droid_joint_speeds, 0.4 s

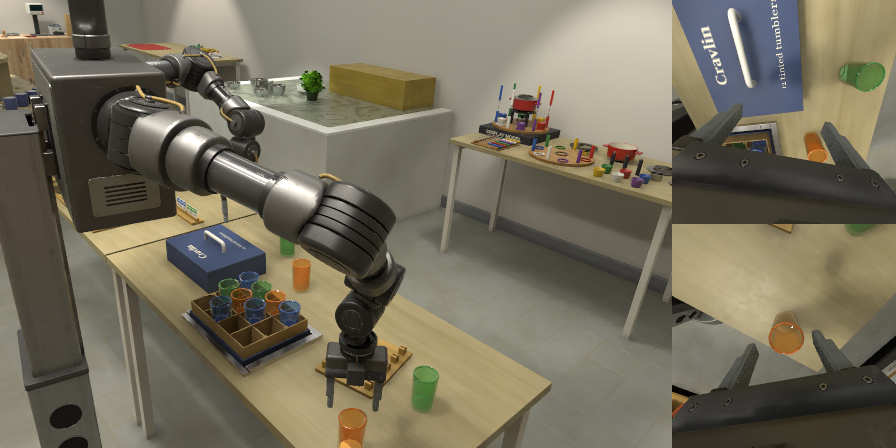R joints 78 67 -123 106 -47 -15 -111, 355 -474 924, 0 1 -100, 82 -58 -1, 76. L joints 90 37 -123 108 -58 -9 -122, 459 281 995, 0 0 -100, 98 -18 0, 110. Torso joints 934. Base. Camera -117 -1110 1654, 50 76 -41, 85 -53 4

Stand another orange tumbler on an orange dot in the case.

[-0.02, 0.00, -0.02, -0.07, 0.06, 0.03, -0.06, 0.31, 0.00, 0.00, 0.00, 0.01, 0.00, -0.01, 0.01, 0.00, 0.000, 0.000, 0.000, 0.000]
